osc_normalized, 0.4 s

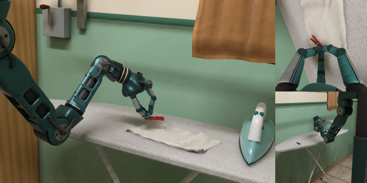R 562 -233 947, 28 -40 -87, -49 72 -49, 1, tips 0 -7 151, 9 5 152, -8 4 153. Camera -460 -646 1321, 88 40 -26, 42 -90 6

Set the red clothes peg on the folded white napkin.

[-0.108, -0.479, -0.091, 0.000, 0.000, 0.000, 1.00, 0.000, 0.000, 0.000, 0.000, 0.000, 0.000, 0.000, 0.000, 0.000]
